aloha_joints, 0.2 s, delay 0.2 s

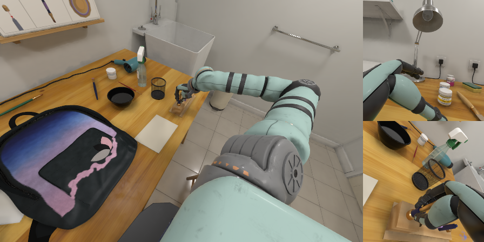R joints -42 85 37 116 77 -51 52, 387 -523 90, -1 0 -100, 97 -26 -1, 5, tips 10 31 103, 20 48 105, 6 49 104. L joints -48 52 25 125 46 16 58, 340 450 119, 74 -52 -43, -67 -62 -41, 81, tips 13 10 103, 18 -89 104, 3 -89 105. Torso joints 170. Base. Head -55 43. Camera 149 -67 531, 26 -60 -76, -80 -57 18
[-0.832, 0.908, 0.431, 2.174, 0.810, 0.277, 1.008, 1.00, 0.013, 0.010, 0.103, 0.018, -0.089, 0.104, 0.003, -0.089, 0.105, -0.733, 1.486, 0.638, 2.018, 1.350, -0.884, 0.903, 0.06, 0.010, 0.031, 0.103, 0.020, 0.048, 0.105, 0.006, 0.049, 0.104, 0.170, 0.000, 0.000, 0.000, -0.960, 0.749]

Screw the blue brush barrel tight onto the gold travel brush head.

[-0.830, 0.907, 0.431, 2.176, 0.811, 0.273, 1.007, 1.00, 0.013, 0.010, 0.103, 0.018, -0.089, 0.104, 0.003, -0.089, 0.105, -0.581, 1.755, 0.406, 2.096, 1.278, -1.414, 2.204, 0.00, 0.016, 0.051, 0.094, 0.018, 0.038, 0.100, 0.005, 0.039, 0.099, 0.170, 0.000, 0.000, 0.000, -0.959, 0.748]
